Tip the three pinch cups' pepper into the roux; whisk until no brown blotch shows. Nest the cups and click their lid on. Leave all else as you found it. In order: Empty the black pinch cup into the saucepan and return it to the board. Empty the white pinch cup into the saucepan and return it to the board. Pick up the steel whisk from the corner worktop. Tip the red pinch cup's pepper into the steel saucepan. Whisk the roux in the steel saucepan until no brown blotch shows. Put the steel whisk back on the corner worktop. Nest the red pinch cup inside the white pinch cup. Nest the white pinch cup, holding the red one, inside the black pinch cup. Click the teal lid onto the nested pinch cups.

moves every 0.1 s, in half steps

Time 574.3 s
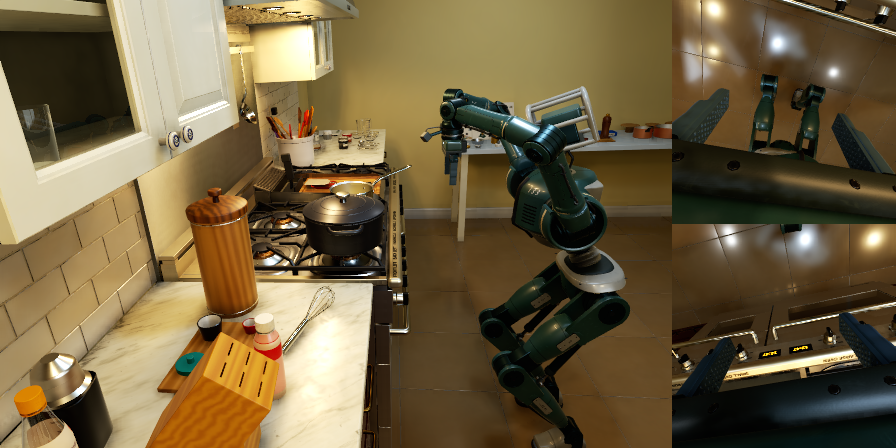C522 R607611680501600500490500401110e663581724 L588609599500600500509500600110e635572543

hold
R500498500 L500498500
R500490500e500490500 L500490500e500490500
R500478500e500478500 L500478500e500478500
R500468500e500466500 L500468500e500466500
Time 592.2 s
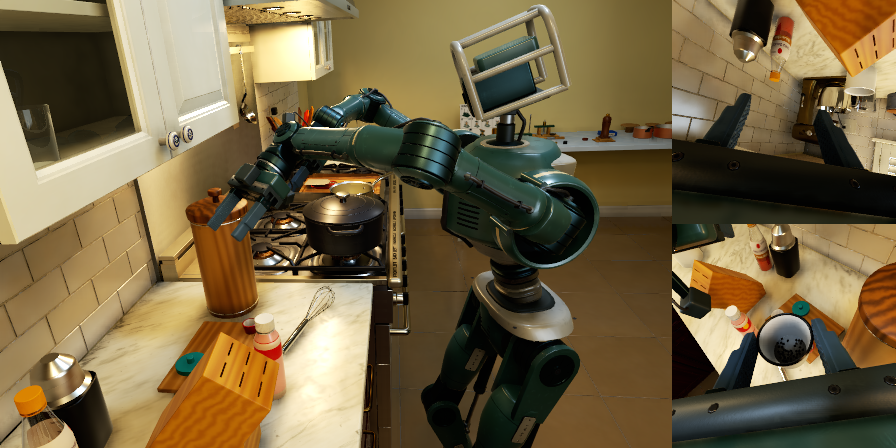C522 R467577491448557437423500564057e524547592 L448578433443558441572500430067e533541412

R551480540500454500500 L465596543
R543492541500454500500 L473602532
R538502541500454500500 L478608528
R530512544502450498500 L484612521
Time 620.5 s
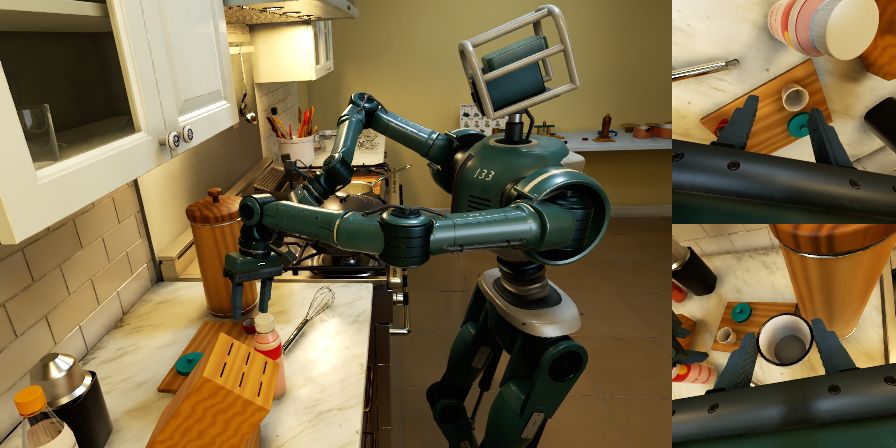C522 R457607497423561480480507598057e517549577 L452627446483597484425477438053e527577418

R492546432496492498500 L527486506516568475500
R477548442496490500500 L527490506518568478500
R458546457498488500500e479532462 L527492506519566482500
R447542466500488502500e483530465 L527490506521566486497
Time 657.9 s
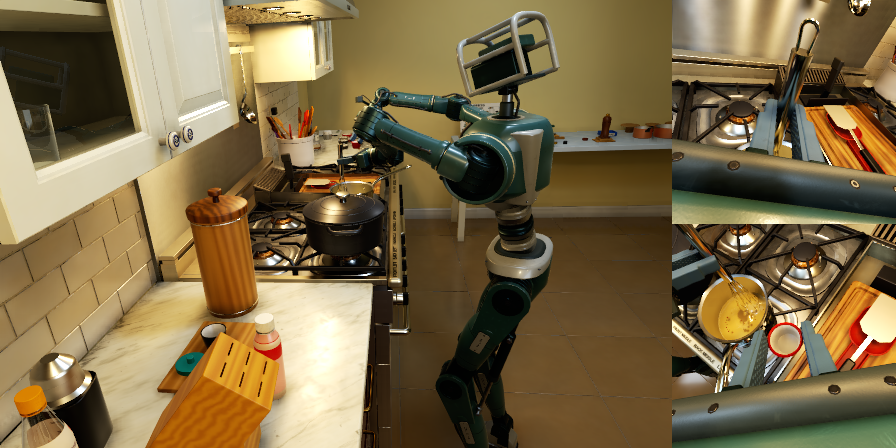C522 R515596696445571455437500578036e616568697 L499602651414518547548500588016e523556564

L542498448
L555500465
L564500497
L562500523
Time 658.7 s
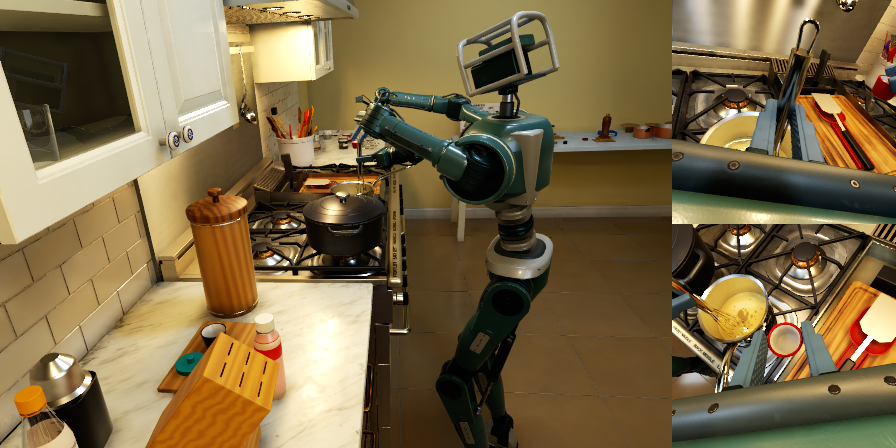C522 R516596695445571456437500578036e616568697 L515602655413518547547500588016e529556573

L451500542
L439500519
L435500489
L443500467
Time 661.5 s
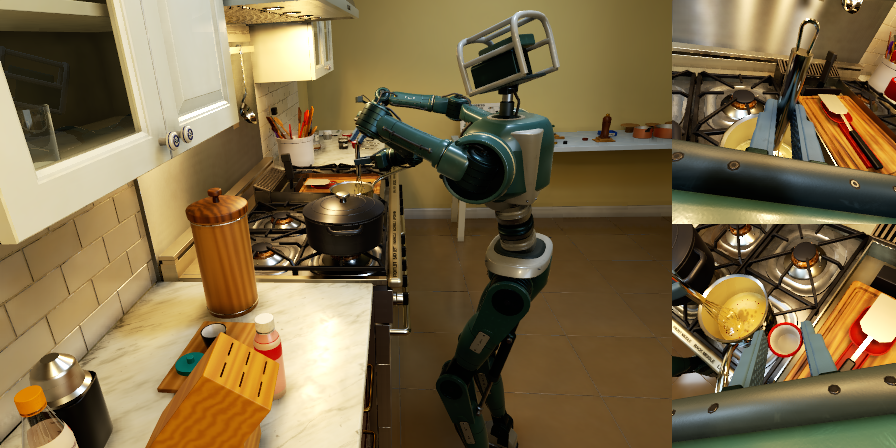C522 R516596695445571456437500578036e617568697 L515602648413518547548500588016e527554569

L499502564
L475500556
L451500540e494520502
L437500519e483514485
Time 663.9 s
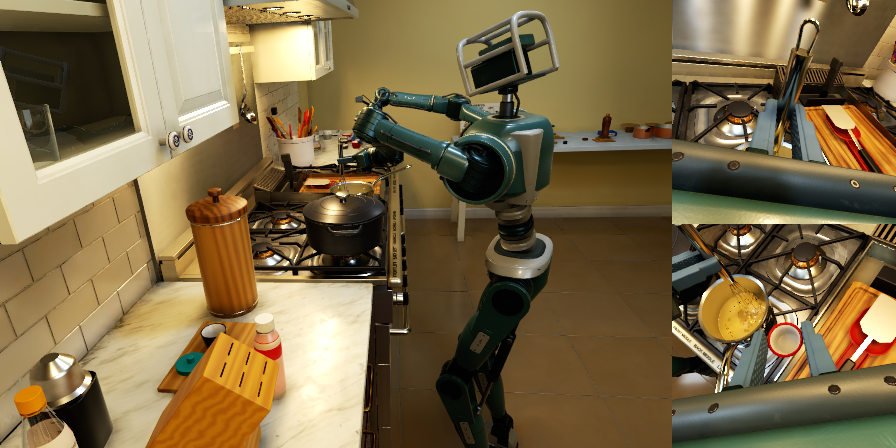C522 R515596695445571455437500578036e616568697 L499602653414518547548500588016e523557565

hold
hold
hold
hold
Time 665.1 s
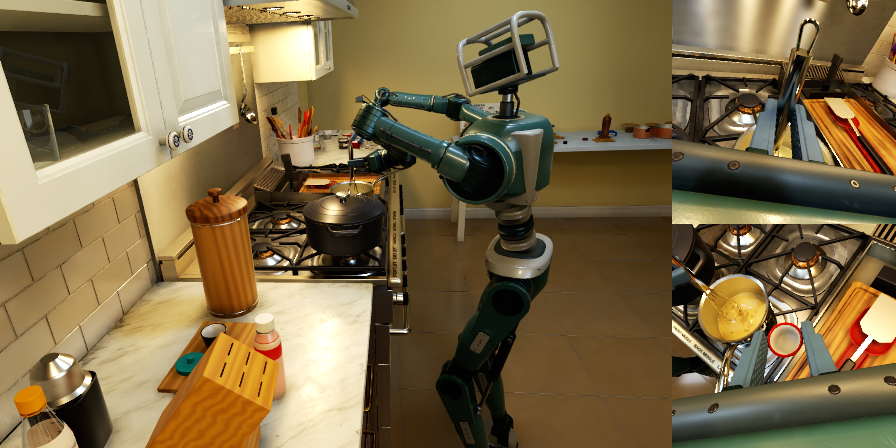C522 R515596695445571455437500578036e616568697 L510602644414518547548500588016e523554563

L546500544
L525500558
L497500564
L473500558
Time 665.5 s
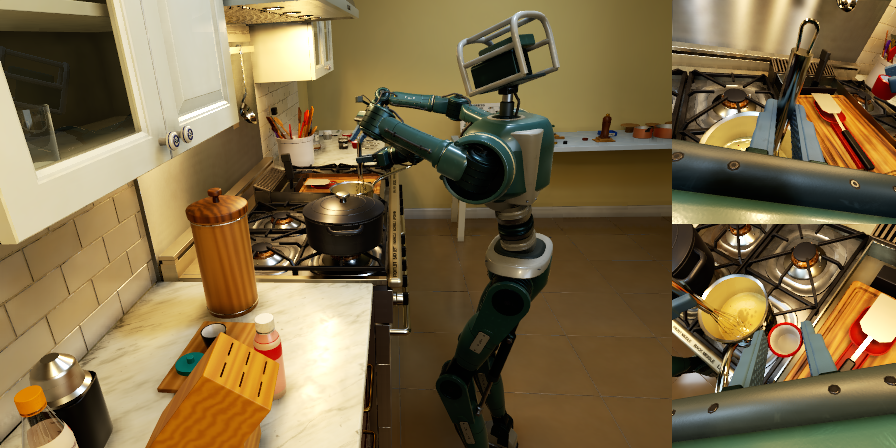C522 R516596695445571456437500578036e616568697 L515602655413518547547500588016e529557573

L451500540
L437502519
L435500489
L443498467
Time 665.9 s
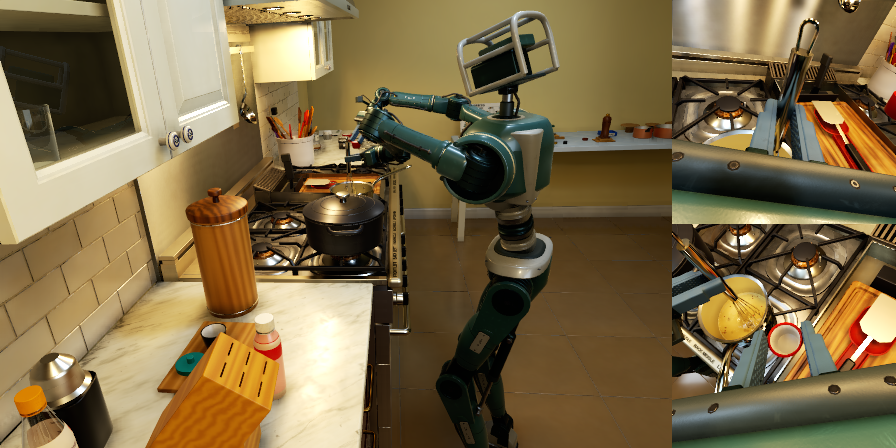C522 R515596695445571455437500578036e617568697 L504602659414518547548500588016e527558572

L463498447e468492448
L487498437
L515498439
L538498449
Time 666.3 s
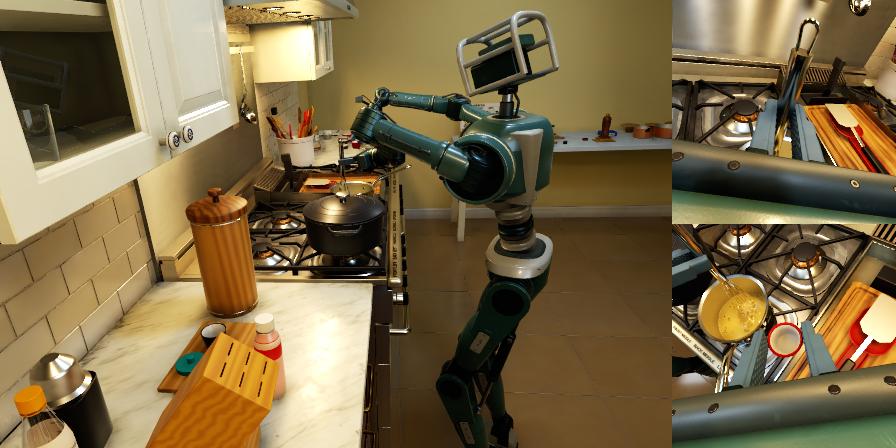C522 R515596695445571455437500578036e616568697 L501602647414518547548500588016e522556562

L556500471
L566500495
L562500523
L550500544
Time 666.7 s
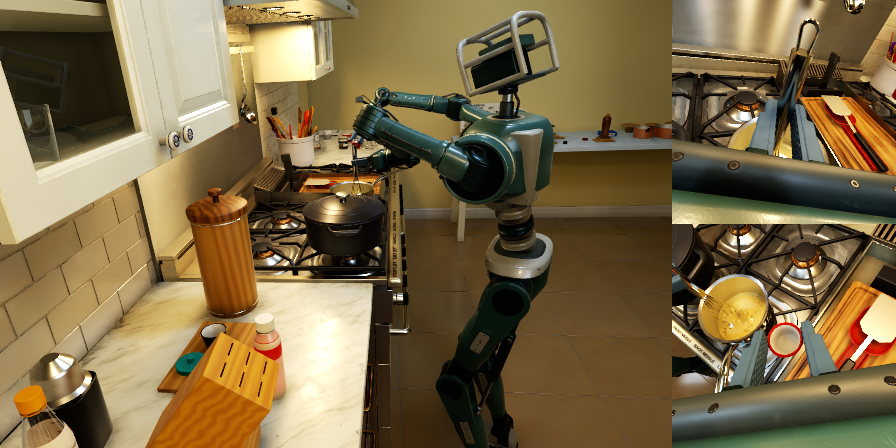C522 R515596695445571456437500578036e616568697 L513602645414518547548500588016e525555566

L525500558
L501500564
L471500557
L451500544
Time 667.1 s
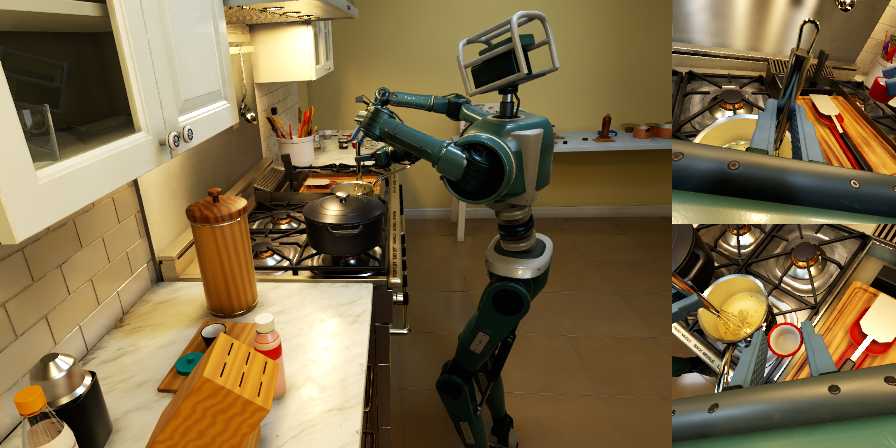C522 R516596695445571456437500578036e617568697 L514602658413518547547500588016e529558574

L437502517
L435500491
L443500465
L463498447
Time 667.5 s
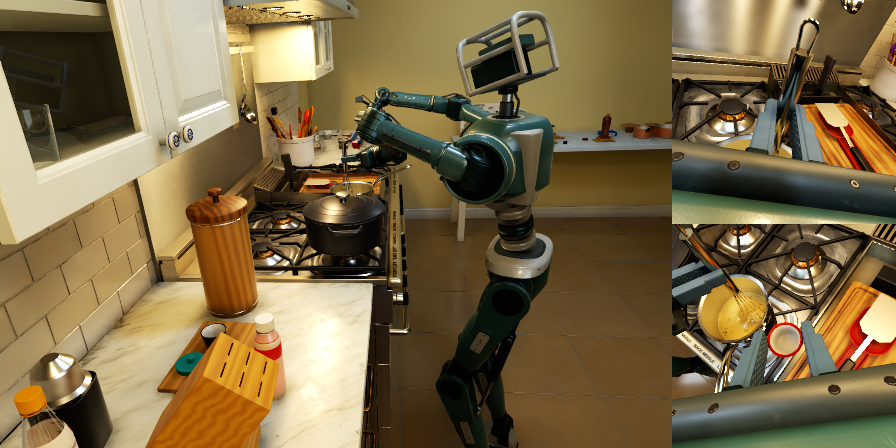C522 R515596695445571455437500578036e617568697 L501602657414518547548500588016e525558569

L489498437
L513498437
L538498451
L556498469
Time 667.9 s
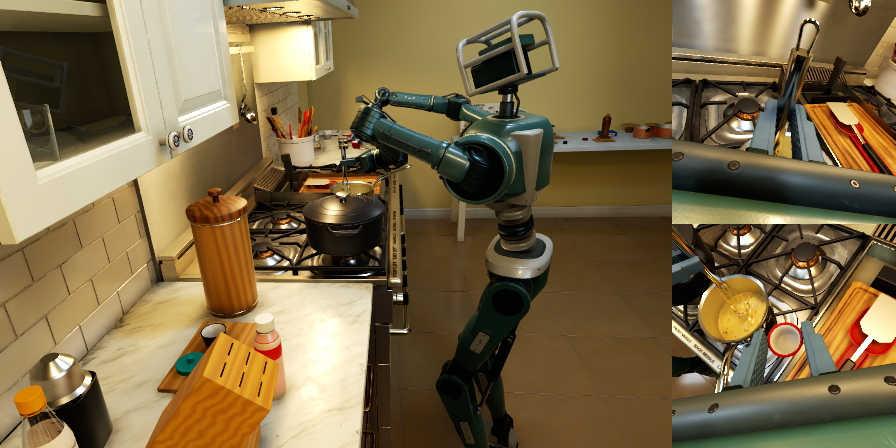C522 R515596695445571455437500578036e616568697 L503602645414518547548500588016e522555561

L566500497
L562500521
L546500544
L527500558
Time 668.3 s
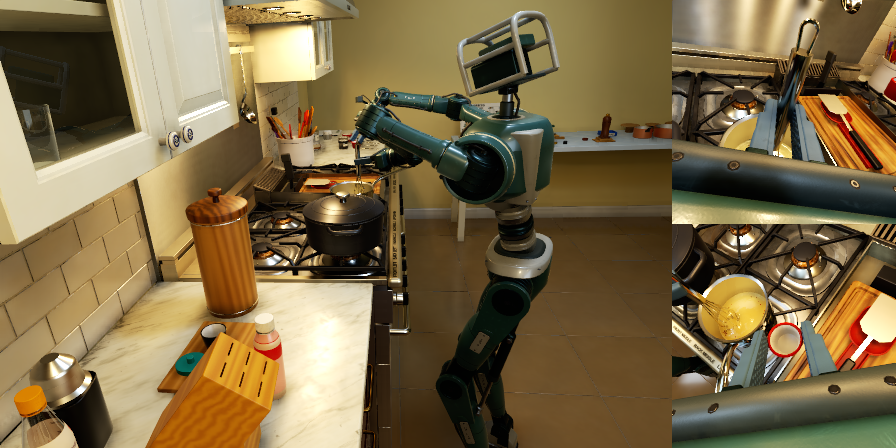C522 R516596695445571456437500578036e616568697 L515602648413518547548500588016e526555568

L499500564
L475500560
L449500540
L437502519
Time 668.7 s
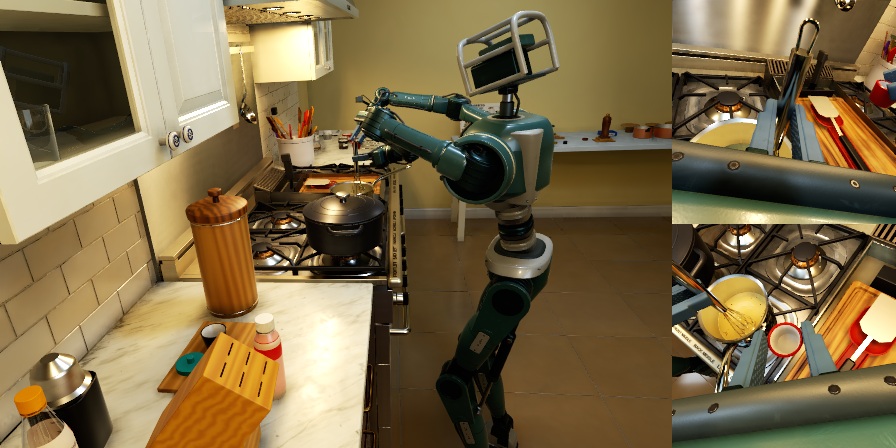C522 R516596695445571456437500578036e617568697 L511602660413518547547500588016e529558574

L433500489e473506468
L443500467
L463498447
L487496437
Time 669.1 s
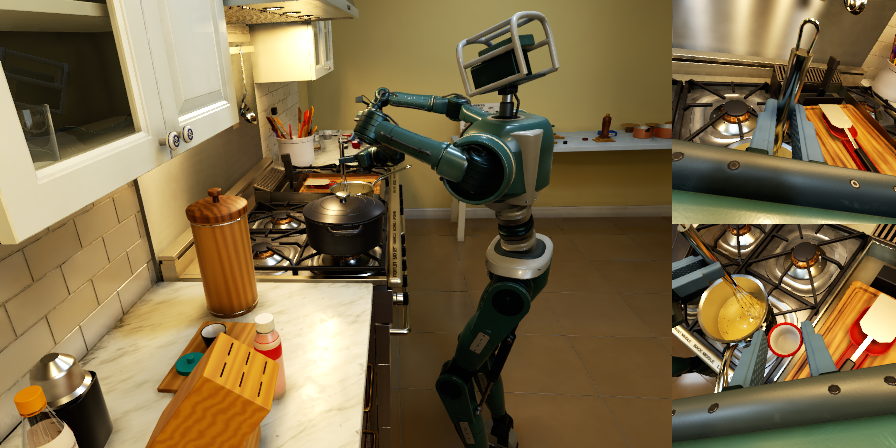C522 R515596695445571455437500578036e616568697 L500602654414518547548500588016e524558566

L515498437
L538500449
L556498471
L566500495
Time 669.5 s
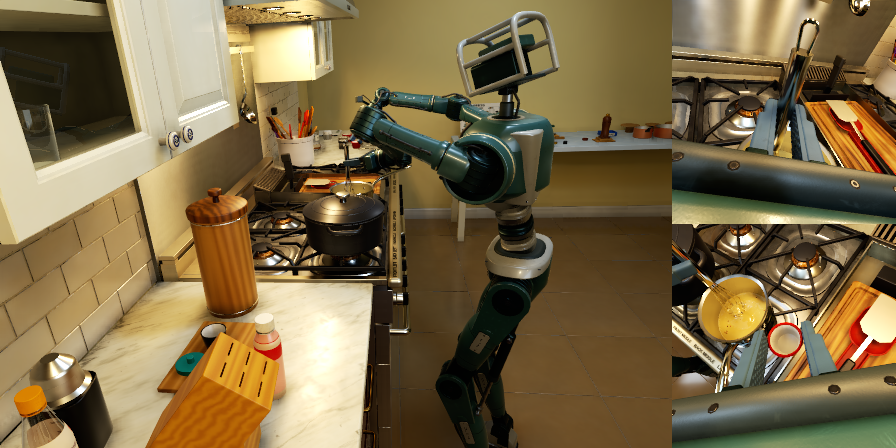C522 R515596695445571455437500578036e616568697 L506602644414518547548500588016e522555561

L562500523
L550500544
L525500560
L499500564
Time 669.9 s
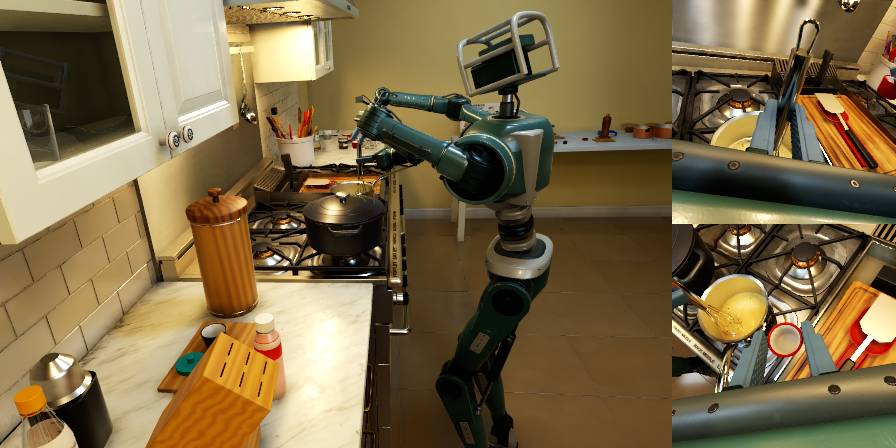C522 R516596695445571456437500578036e616568697 L516602651413518547547500588016e527556571

L473500558
L451502542
L437502517
L433500491
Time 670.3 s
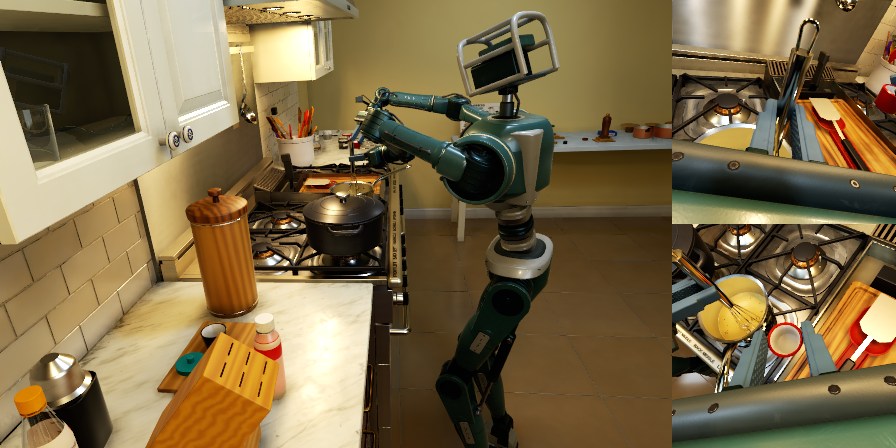C522 R515596695445571456437500578036e616568697 L508602660413518547548500588016e528559573

L443498465
L460498451
L479498464
L493500485
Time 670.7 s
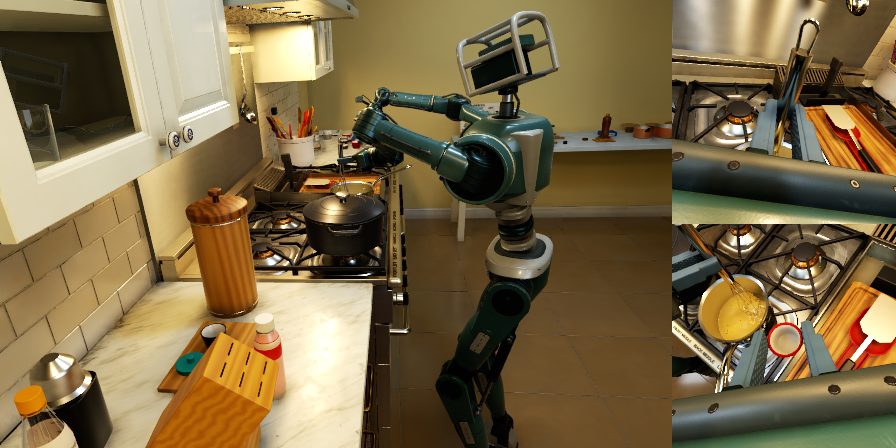C522 R515596695445571455437500578036e616568697 L499602653414518547548500588016e523557565

hold
hold
hold
hold
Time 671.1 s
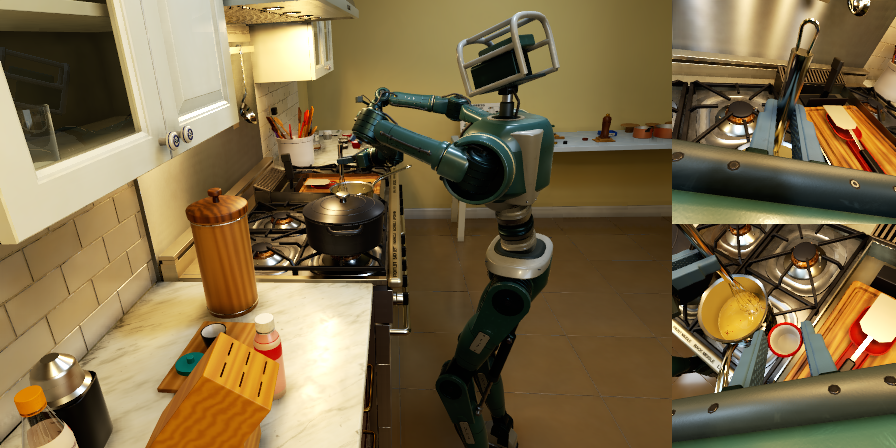C522 R515596695445571455437500578036e616568697 L499602652414518547548500588016e523557565

hold
hold
L510500473
L522498450
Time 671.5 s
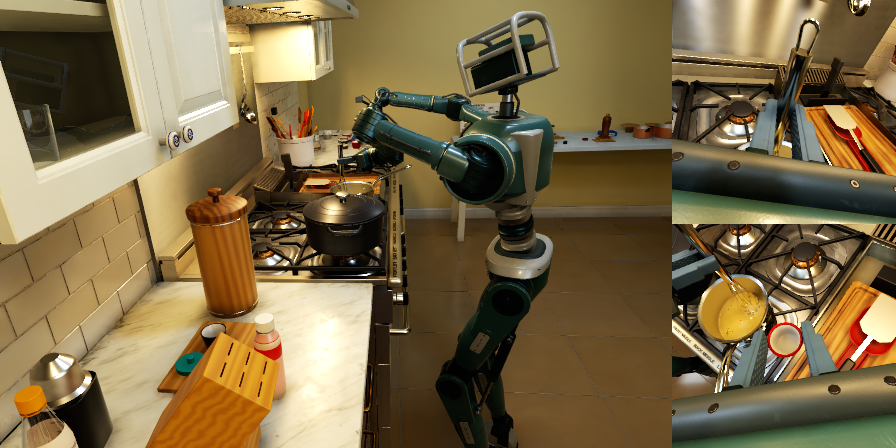C522 R515596696445571455437500578036e616568697 L499602651414518547548500588016e523557564

L540498449
L555498467
L566500497
L562500521
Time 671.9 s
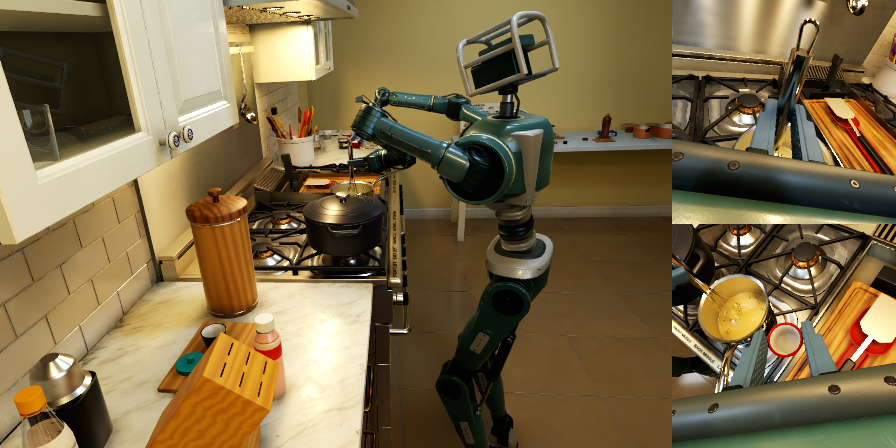C522 R515596695445571455437500578036e616568697 L510602644414518547548500588016e523554563

L546500544
L525500558
L499500564e517522537
L475500558
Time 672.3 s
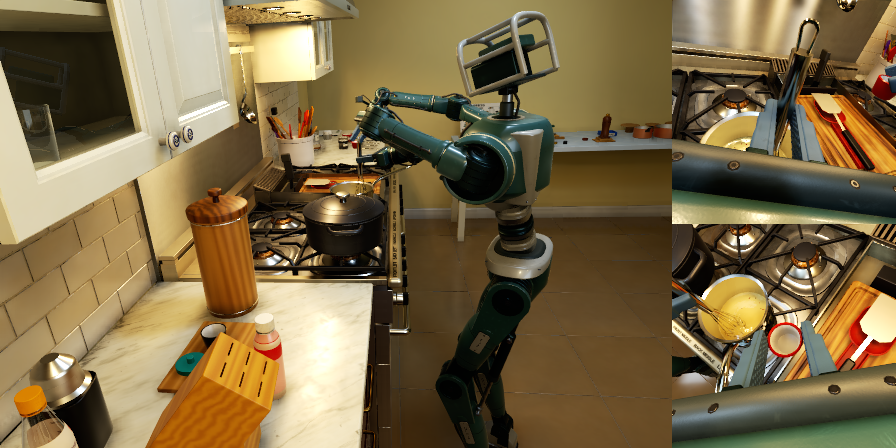C522 R516596695445571456437500578036e616568697 L515602655413518547547500588016e528557573

L449500540
L437500519
L435500491
L445498468
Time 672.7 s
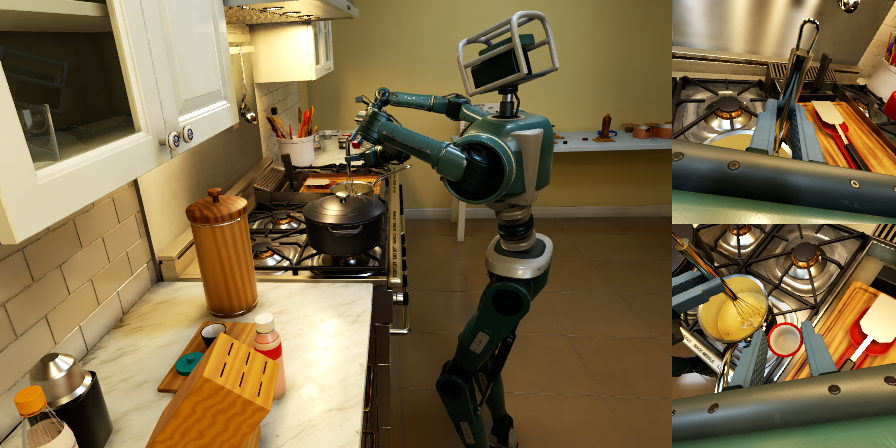C522 R515596695445571455437500578036e617568697 L504602659414518547548500588016e527559571

L478482452
L512462449
L533442465
L535432487
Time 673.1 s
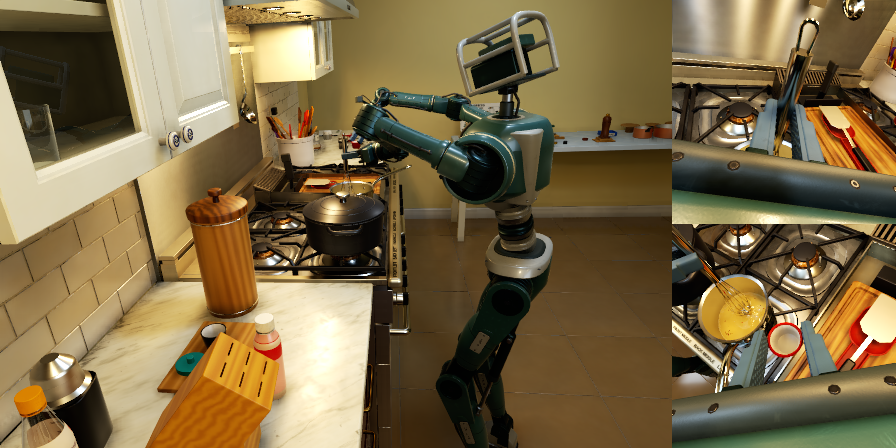C522 R515596695445571455437500578036e616568697 L504596650414518547548500588016e524553563

L526444504
L513472513
L505518512
L502546506
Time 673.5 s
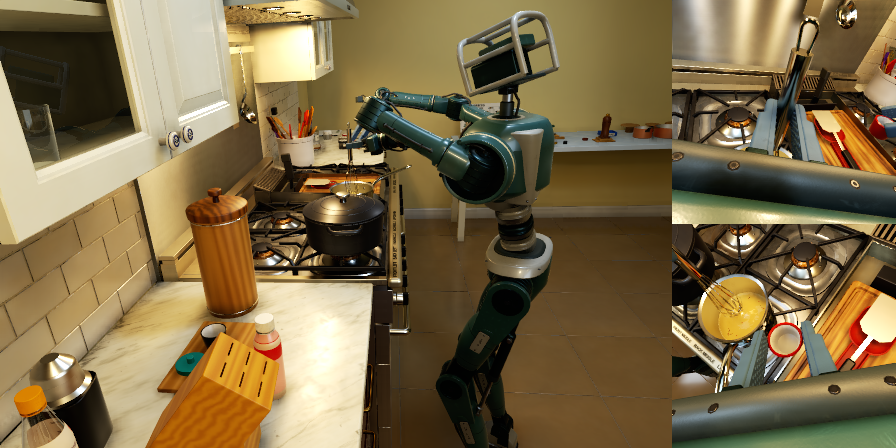C522 R516596695445571456437500578036e616568697 L508590652413518547548500588016e526550564

L500516500
L500466498
L500484498
L502534500
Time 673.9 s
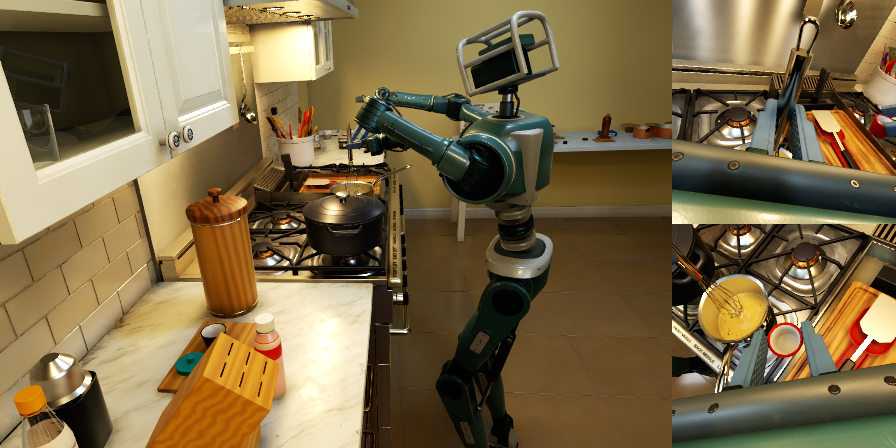C522 R516596695445571456437500578036e616568697 L508590652414518547548500588016e526550564

L500530502
R502502502500502500500 L498484502
R516498503500510500500 L500456498
R535498509500520500500 L502452498
